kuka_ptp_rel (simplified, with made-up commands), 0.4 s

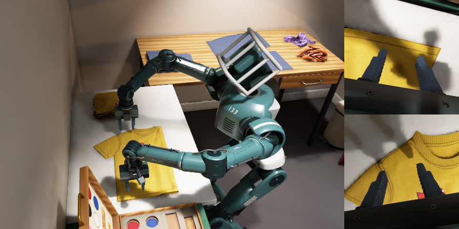R joints 109 28 -115 76 110 -78 -45, 557 -174 56, 3 1 -100, -100 5 -3, 50. L joints 106 28 -113 67 109 -83 -57, 575 203 56, -1 2 -100, 100 -5 -1, 50. Torso joints 251. Base. Camera 670 1024 1100, -22 -75 -63, -97 25 4

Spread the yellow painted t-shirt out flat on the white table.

R: PTP_REL {A1 -2.64, A2 -0.85, A3 -0.57, A4 -1.69, A5 -0.66, A6 1.77, A7 -0.25}
L: PTP_REL {A1 -1.94, A2 -1.61, A3 -2.01, A4 -2.21, A5 0.44, A6 2.85, A7 -1.00}
